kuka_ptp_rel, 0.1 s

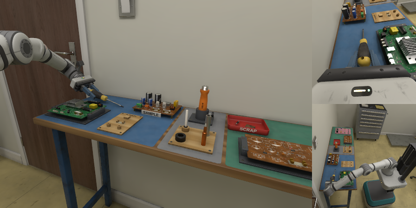R joints -19 71 41 -48 99 -55, 739 56 36, -13 -82 -55, -99 16 -1, 34. Torso joints 402. Base. Camera 11 -457 294, 91 26 -33, 28 -96 2

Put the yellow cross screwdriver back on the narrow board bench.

PTP_REL {A1 -0.06, A2 0.55, A3 -0.37, A4 0.05, A5 -0.08, A6 0.16}
GRIP(23.8)
